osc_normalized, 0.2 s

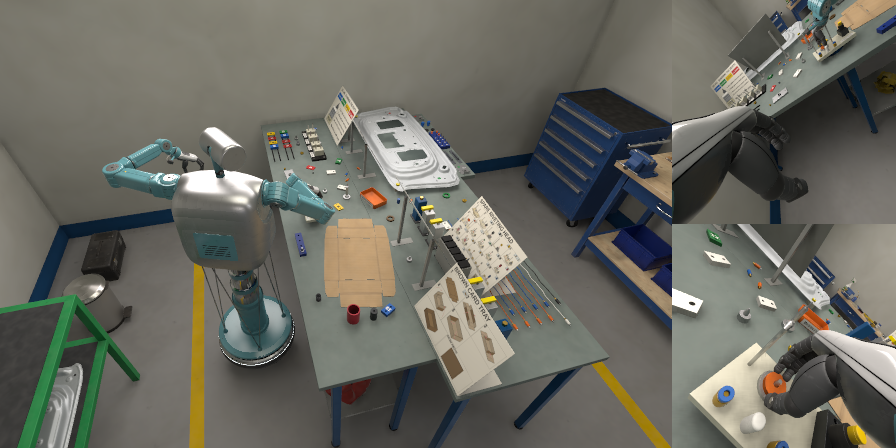R 456 -319 60, 4 -2 -100, 47 -88 3, 29, tips 15 24 125, 24 68 126, 6 67 125. L 411 335 246, 1 -1 -100, -62 78 -1, 56, tips 15 -12 124, 24 -82 125, 7 -83 125. Base. Camera -1193 -639 1466, 72 8 -69, 11 -99 0

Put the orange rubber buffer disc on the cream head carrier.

[0.000, 0.000, 0.000, 0.000, 0.000, 0.004, 0.36, 0.000, -0.018, 0.001, 0.002, 0.022, 0.002, 0.000, 0.017, 0.001, 0.000, 0.000, 0.000, 0.000, 0.000, 0.000, -0.16, 0.000, 0.000, 0.000, 0.000, 0.000, 0.000, 0.000, 0.000, 0.000, 0.000, 0.000, 0.000]
